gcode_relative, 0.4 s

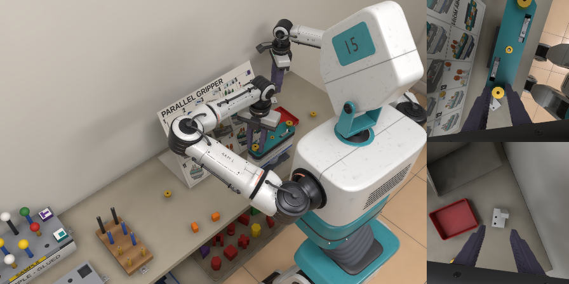R 599 -257 943, 0 0 -100, 88 -48 0, 51. L 367 55 988, 1 0 -100, -88 -47 -1, 31. Base. Camera -320 747 2070, 54 -40 -74, -60 -80 0

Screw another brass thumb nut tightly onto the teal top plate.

T2 G91 G1 X0.0 Y0.0 Z0.0 A-0.3 B0.0 C44.8 S31.2
